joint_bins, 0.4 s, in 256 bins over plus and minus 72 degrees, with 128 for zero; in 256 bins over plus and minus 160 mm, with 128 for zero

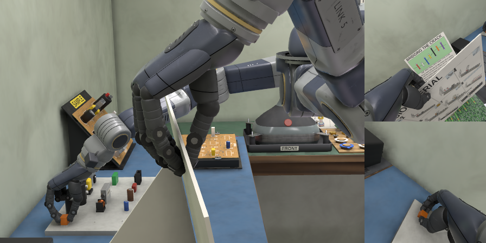R joints -20 79 -99 29 60 -46 52, 653 159 32, 5 2 -100, 97 25 5, 11, tips 16 35 124, 23 61 125, 7 60 125, -10 40 63, -21 39 57. L joints 104 100 -39 36 84 -110 -45, 170 716 377, -3 -10 -99, -97 -24 5, 0, tips 15 -39 123, 20 -52 125, 4 -50 124, -13 -48 122, -28 -50 109. Torso joints 543. Base. Camera 7 1209 531, 30 -93 -22, -95 -30 -3

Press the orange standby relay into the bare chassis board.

140 138 124 149 130 120 134 0 128 128 128 128 128 128 128 128 128 128 128 125 128 128 126 128 129 128 127 128 128 128 0 128 128 128 128 128 128 128 128 128 128 128 128 128 128 128 125 128 128 128
